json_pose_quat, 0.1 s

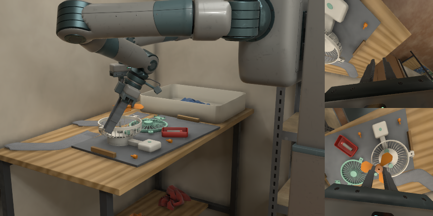R 655 -10 155, 0 0 -100, 47 88 0, 29. L 527 252 142, 34 37 -86, -73 68 1, 29. Base. Camera -400 1298 569, 54 -80 -25, -83 -56 0
{"right": {"position": [0.655, -0.010, 0.155], "rotation": [0.001, 0.243, 0.970, 0.000], "gripper": 0.029}, "left": {"position": [0.527, 0.252, 0.142], "rotation": [0.237, -0.385, 0.886, 0.107], "gripper": 0.029}, "base": [0.000, 0.000, 0.000]}

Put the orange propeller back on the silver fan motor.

{"right": {"position": [0.649, 0.037, 0.152], "rotation": [0.000, 0.067, 0.998, 0.000], "gripper": 0.000}, "left": {"position": [0.528, 0.252, 0.142]}}
